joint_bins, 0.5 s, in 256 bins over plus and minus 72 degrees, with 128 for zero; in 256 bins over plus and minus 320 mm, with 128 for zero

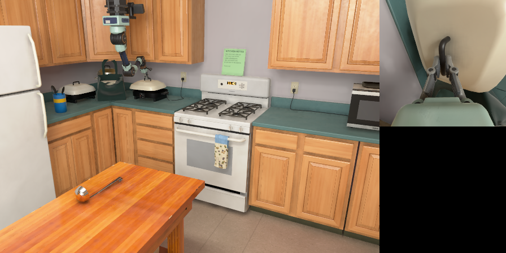R joints -13 22 92 -6 -88 -78, 549 105 1156, 44 0 -90, -90 0 -44, 11. Torso joints 548. Base. Camera -2192 -1889 1661, 84 45 -30, 47 -88 0

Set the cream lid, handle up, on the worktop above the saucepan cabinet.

128 128 128 128 128 128 0 128 129 103 128
